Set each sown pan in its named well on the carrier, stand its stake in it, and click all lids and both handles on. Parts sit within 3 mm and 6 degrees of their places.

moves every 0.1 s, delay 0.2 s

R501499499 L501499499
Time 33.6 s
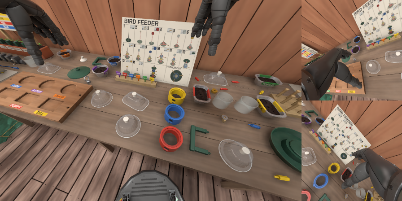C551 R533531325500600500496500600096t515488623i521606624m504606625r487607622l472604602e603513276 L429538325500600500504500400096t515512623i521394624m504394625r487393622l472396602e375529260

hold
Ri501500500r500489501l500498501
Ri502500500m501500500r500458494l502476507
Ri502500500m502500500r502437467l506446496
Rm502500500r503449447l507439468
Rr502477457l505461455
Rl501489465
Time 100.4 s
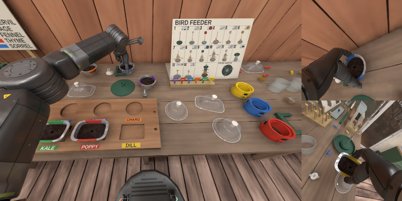C551 R686573308500600500599500488065t515506625i524587625m506585625r490542556l478542551e634549240 L460594394500600500526500403096t515513623i524394624m506394625r490460566l478461560e425549302

Lt500487502i500508501m500509500
Lt500484501i500511501m500512500
Lt500499500i500502500m500512500
Lt500498500i500502500m500501500
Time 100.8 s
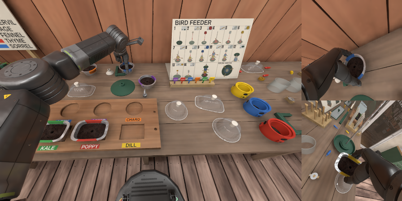C551 R686573308500600500599500488065t515506625i524587625m506585625r490542556l478542551e634550240 L460594394500600500526500403092t515506624i524398625m506400625r490460566l478461560e425549302

Lt500493501i500504501m500500501r500500499l501500499
Ri498492500m501497500r500501499 Lt500484502i500506501m500501500r500500497l501500497
Lt500484502i499507502m500505500
Lt501486502i499508502m500506500r500500497l501500497
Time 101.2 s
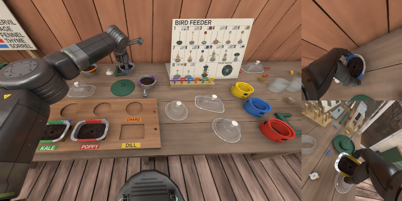C551 R686573308500600500599500488065t515506625i524587625m506585625r490542556l478542551e634549240 L460594394500600500526500403088t515505624i524400625m506402626r490460565l479461559e425549302

Lt501486501i499511502m500507500r500500497l501500498
Lm500507500l500500498
Lr500500497l500500498
hold
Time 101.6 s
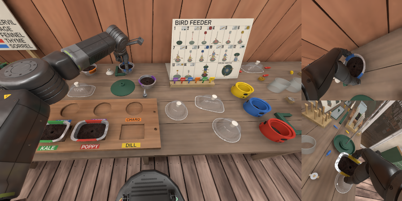C551 R686573308500600500599500488065t515506625i523587625m507585625r490543555l478542550e634550240 L460594394500600500526500403085t515502624i524401625m506404625r490460561l479461556e425549302

Li499508501m500505500r500499497l500499498
R492498499500498500500 L499491498
R479498500500495500500 L499479498
R463498502500492500500 L498463497r499499498l500499498e505480499
R450498502500489500500 L497451495500501500500
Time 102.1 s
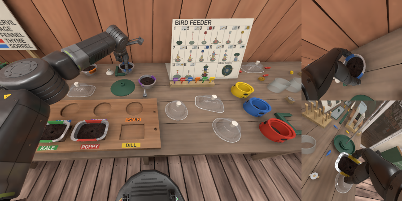C551 R684573308500600500599500490065t515506625i523587625m507585625r490543555l478542550e634550239 L460593394500600500526500403084t515502624i524401625m506405625r490459558l479460553e425548301

R442498503500486500500 L491450486
R439499503500485501500 L481461471500502499500r500498499l500499499
R438498504500485501500 L471476458500503499500
R437498504500485501500 L466489451499504499500e439495474
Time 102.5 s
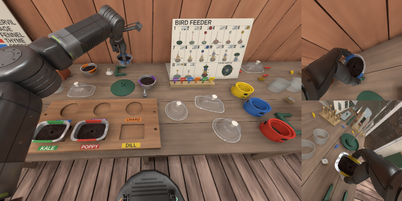C551 R668573309501600500600499502065t515506625i523587625m507585625r490543555l478542550e634554235 L459578392500600500525500403084t515502624i524401625m506405625r490459556l478459551e424541300

R437498504500486501500 L466496448499504499500e442497470
R438499504500486501500 L467499448498504499500
R439499504500485501500t500511500i500493500m499497500 L467499448499504498500
R439500504500485501500 L467500448498504498500
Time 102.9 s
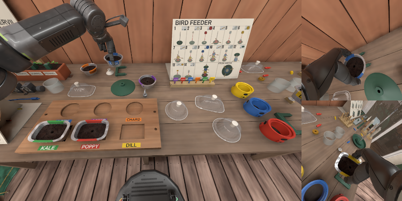C551 R645573312500600501598499522065t515506625i523587625m507585625r490543555l478542550e635555234 L448572375501600500521500402084t515502624i524401625m506405625r490457556l478458550e402538291

R438499504499485501500 L466500448498503499500
R438499504499485500500 L466500449499504499500
R438498504500485500500e495481521 L466500448499504499500e461507455
R438499503500485501500 L466500448499504499500e466507451
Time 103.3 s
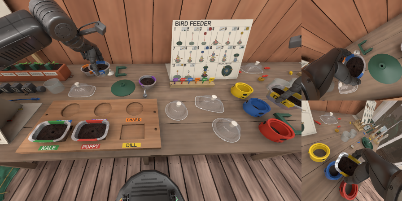C551 R619573314500600500590500543065t514506625i523587625m506585625r490543555l478542550e634550240 L434572354502600499516498401084t515502624i524401625m506405625r490457556l478458550e379542273

R439498502500486501500 L467500448498504499500
R439499500500486501500 L467500449498504499500
R439499497500485501500 L467504450498503499500
R439498495500485501500 L468508452499503499500
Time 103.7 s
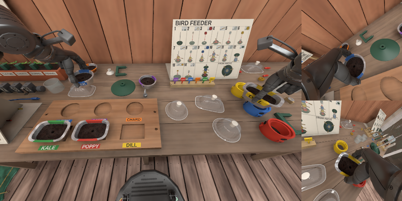C551 R595573315501600500580499559065t514506625i523587625m506585625r490543555l478542550e631542250 L422572334504600498510498401084t515502624i524401625m506405625r490457556l478458550e367545254

R440499492500485500500e481475530 L475514460499503499500
R441499489500486500500e478473530 L484518473
R441499487500486501500e475472529 L492517486499501499500
R442499486500486501500 L497509495
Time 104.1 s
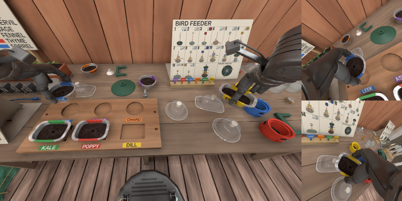C551 R575573314500600500569500572065t514506625i523587625m506585625r490543555l478542550e626535259 L412575319504600497507497400084t515502624i524401625m506405625r490457556l478458550e362550238

R442499485500485501500
R442499484499485501500 Lt499486501
R443499483499486501500e459475529
R442498483500486501500e455475528
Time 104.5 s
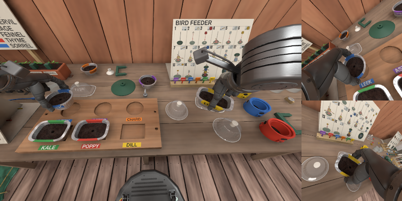C551 R549573308500600501552499586065t514506625i523587625m506585625r490543555l478542550e612522274 L410580315505600496506496400084t515502624i524401625m506405625r490457556l478458550e361552233

R442498483500485501500e451478526
R442499484500485501500e449481524
R442499484500485501500e447483521 L501499499t502486502
R442499483500486500500e444486519
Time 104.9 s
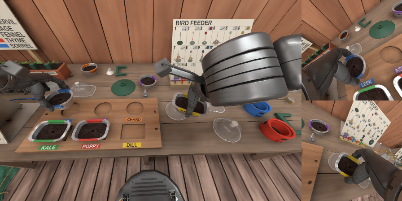C551 R529573303500600500537500593065t514506625i523587625m506585625r490543555l478542550e598515282 L410580315505600496506496400084t514502624i524401625m506405625r490457556l478458550e361552233

R443499483500486500500e446488515
R443500483500486501500
R445502484500486501500
R447507485500486501500
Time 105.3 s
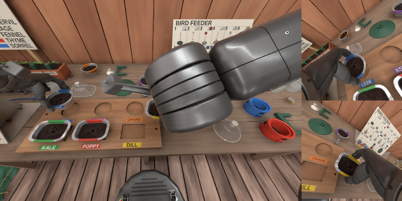C551 R506573296501600500518500598065t514506625i523587625m506585625r490543555l478542550e577509290 L410580315505600496506496400084t515502625i524401625m506405625r490457556l478458550e362552233

R456513487500488501500
R471518491500493501500
R486516495500497501500
R496509498
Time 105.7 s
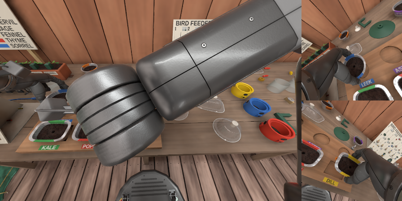C551 R486576291501600500500500600065t514506625i523587625m506585625r490543555l478542550e557509293 L410580315505600496506496400084t515502625i524401625m506405625r490457556l478458550e362552233

R501502499500499501500
R502499499
hold
hold
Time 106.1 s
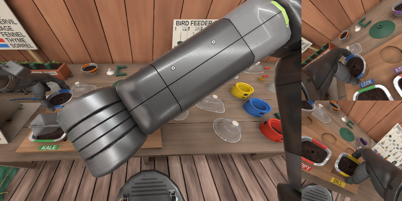C551 R482581290500600500497500600065t514506625i523587625m506585625r490543555l478542550e553511295 L410580315505600496506496400084t515502625i524401625m506405625r490457556l478458550e362552233

Rt502511500
hold
hold
R502499499 L502499499
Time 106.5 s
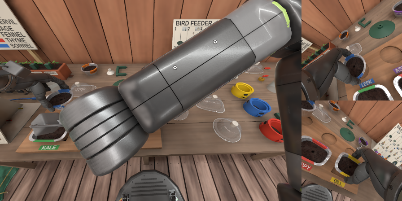C551 R482581290500600500497500600065t515506625i523587625m506585625r490543555l478542550e553511295 L410580315505600496506496400084t515502625i524401625m506405625r490457556l478458550e362552233

R503499499 L503499500
hold
L502498499
hold
hold
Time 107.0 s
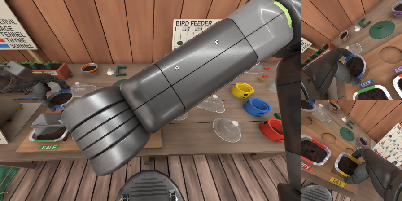C551 R482581290500600500497500600065t515506625i523587625m506585625r490543555l478542550e554511295 L410580315505600496506496400084t515502625i524401625m506405625r490457556l478458550e362552233

R501508498501501500500 L501507499501501500500
R501517498502501500500e488503501 L500516498502502499500
R500522498e487504502 L499523498502502499500
R500520499t500511500e488506502 L499521498502502499500
R501518499501500500500e490508504 L501519498
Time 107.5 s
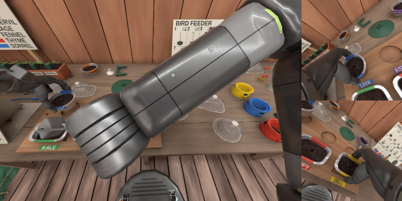C551 R482585290500600501498499600065t515506625i523587625m506585625r490543555l478542550e550512295 L410584315506600497504497400084t515502625i524401625m506405625r490457556l478458550e361554230

R502515499 L501514499
R501508499 L501508499
Rt500508500i500494500m500498500 Lt501490501i499507501m500503500
Rt500503500i500498500m500499500 Lt500497500i500502500m500501500
